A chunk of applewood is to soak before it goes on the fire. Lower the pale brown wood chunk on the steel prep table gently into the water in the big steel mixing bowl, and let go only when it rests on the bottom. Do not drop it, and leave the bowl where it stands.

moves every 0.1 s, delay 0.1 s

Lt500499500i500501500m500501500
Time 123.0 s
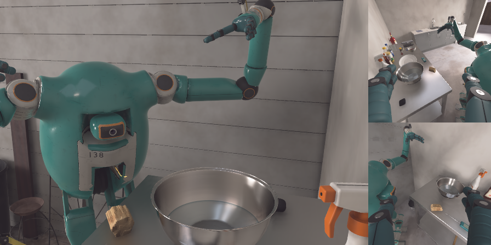C516 R409520418589535530535489407126t500425646i512574647m488574647e333564429 L534503499440535429428515568126t500575645i512426647m488426647e563554561

L498501499501500500500t500491500i500509500m500509500
L496503496502500500500t500488500i500512500m500512500
L491507490504500500500t500489500i500511500m500511500
L484512484506499500500t500492500i500505500m500505500
L476517477508496500500t500494500i500504500m500504500
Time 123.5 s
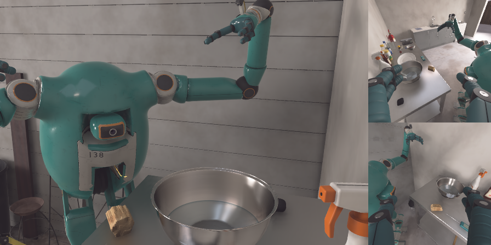C516 R409520418589535530535489407126t500425646i512574647m488574647e333564429 L531506496440539430428511569107t500562646i512439647m488439647e563554561

L469522471510494500500t500498500i500500499m500500499
L465525467511493500500t500498501i500507501m500507501
L464527466510491500500t500501500i500503500m500503500
L465526468509489499500t500495501i500506501m500506501
L467524471508489499500t500482500i500514500m500514500
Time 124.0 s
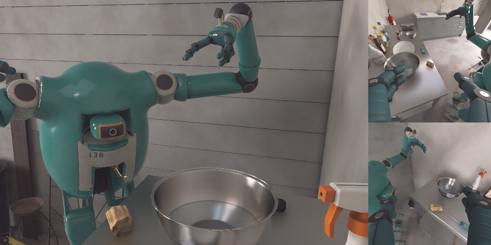C516 R409520418589535530535489407126t500425646i512574647m488574647e333564429 L514519479449552432420500560097t500558646i512444647m488444647e563547563

L469523473506489499500t500497500i500503500m500503500e497472497
L470524474505487499500t500506498i500495499m500495499e502487475
L469525473505486499500e504495456
L466526471505484499500t500505499e501494442
L464529470505483498500
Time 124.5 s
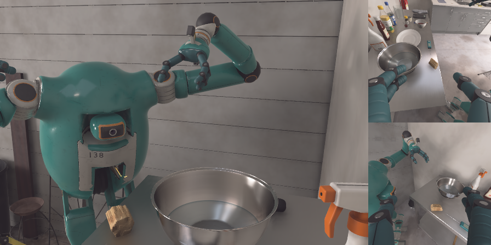C516 R409520418589535530535489407126t500425646i512574647m488574647e333564429 L498533464467562429408495539095t500557645i512445647m488445647e562536554

L463530470504482498500
L465529471503481498500
L467528473502480497500
L468529474502480496500e464486431
L469530475503481497500e457487438
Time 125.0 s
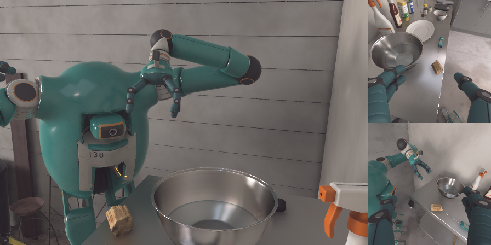C516 R409520418589535530535489407126t500425646i512574647m488574647e333564429 L479549449494568427400498505097t500558645i512444646m488444646e554531516

L471530476503481497500
L472531476502482497500e451496450
L472533477501484497500e451488461
L475535477500488497500e455495469
L479536478499492497500e463510474
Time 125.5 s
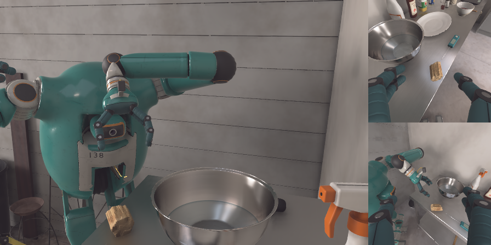C516 R409520418589535530535489407126t500425646i512574647m488574647e333564429 L464566436522570432404504473097t500558645i512444646m488444646e528526487

L486532483499495498500e474516481
L493524489499498498500e486513489
L497515494499499499500e494507495
L499509498e497505498
hold
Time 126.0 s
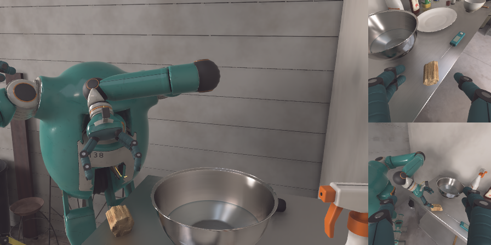C516 R409520418589535530535489407126t500425646i512574647m488574647e333564429 L459579429529568433406507466097t500558645i512444646m488444646e516531478

L500502500500500500500
hold
hold
L501505497502500501500t500495500i500504500m500504500
L502513492504499502500t500493500i500511500m500511500
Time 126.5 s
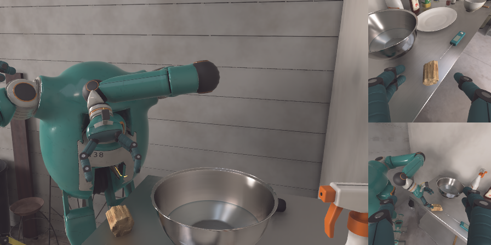C516 R409520418589535530535489407126t500425646i512574647m488574647e333564429 L459580428529568433406507466097t500558645i512444646m488444646e516532478

L503523488507499503500i500506500m500506500
L504530485509499504500t500493500i500505500m500505500
L505535484509499505500t500501500
L506535485508500504500t500498500i500505500m500505500
L505529489505500502500t500498500i500503500m500503500
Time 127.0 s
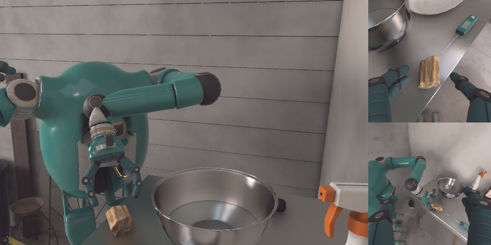C516 R409520418589535530535489407126t500425646i512574647m488574647e333564429 L461596421526579444407505465081t500551646i512453646m488453646e517540477

L504522492t500498500i500501500m500501500
L503516494t500496500i500504500m500504500
L502511496t500498500i500500501m500500501
Lt500497500i500502500m500502500
Lt500499500i500498500m500498500
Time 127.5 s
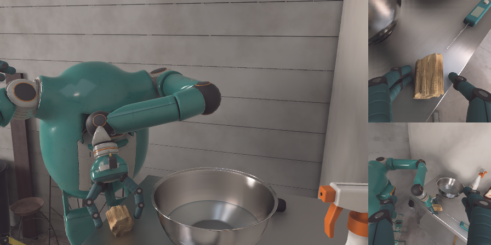C516 R409520418589535530535489407126t500425646i512574647m488574647e333564429 L463605418525581447407505465074t500547646i512456647m488456647e517547477

L500500500
L500500500t500495500i500505500m500505500
Li500505500m500505500
Lt500495500i500505500m500505500
Lt500495500i500505500m500505500
Lt500495500i500505500m500505500
Lt500495500i500505500m500505500
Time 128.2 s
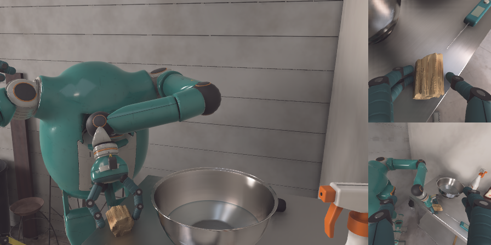C516 R409520418589535530535489407126t500425646i512574647m488574647e333564429 L463605418525581447407505465062t500540646i512461647m488461647e517547477

Lt500495500i500505500m500505500
Lt500495500i500505500m500505500
Lt500495500i500505500m500505500
Lt500498500i500505500m500505500
Lt500497499i500502499m500502499
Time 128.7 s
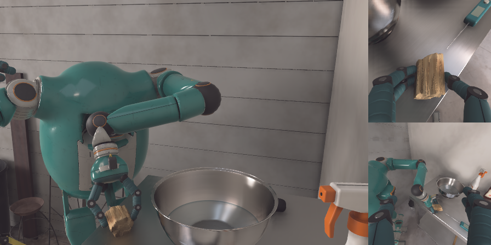C516 R409520418589535530535489407126t500425646i512574647m488574647e333564429 L463605418525581447407505465049t500533646i512467647m488467647e517547477

Lt500492498i500505499m500505499
Lt500488497i500508498m500507498
Lm500508498
Lt500489498i500509498m500509498
hold
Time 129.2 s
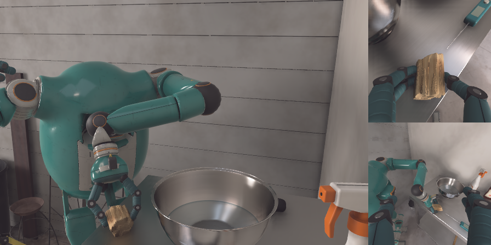C516 R409520418589535530535489407126t500425646i512574647m488574647e333564429 L463605418525581447407505465046t500531645i512468646m488468646e517547477

hold
L499495500
L499487500
L499474500
L500463500
L503453499
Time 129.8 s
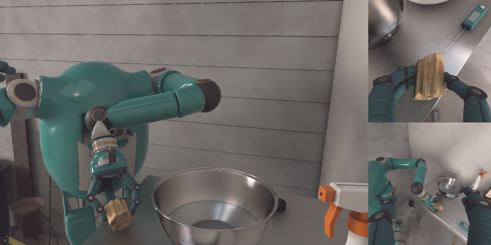C516 R409520418589535530535489407126t500425646i512574647m488574647e333564429 L463600418525581447407505465046t500531645i512468646m488468646e517544477

L508449497
L517451494500501500500
L526455492
L536463488
L542474486
